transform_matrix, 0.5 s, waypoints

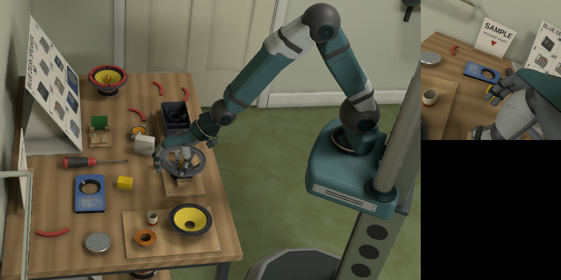R 512 292 103, -1 28 -96, 98 18 5, 47, tips 15 16 124, 24 77 125, 7 78 126. Base. Camera 38 1463 1278, 23 -74 -64, -92 -38 10
matrix: -0.190 0.982 -0.009 0.512 0.941 0.184 0.282 0.292 0.279 0.046 -0.959 0.103; gripper: 0.047; thumb: 0.015 0.016 0.124; index: 0.024 0.077 0.125; middle: 0.007 0.078 0.126
base: 0.000 0.000 0.000

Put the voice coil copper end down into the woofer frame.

matrix: -0.632 0.775 -0.007 0.510 0.775 0.632 0.011 0.401 0.013 0.002 -1.000 0.083
base: 0.000 0.000 0.001
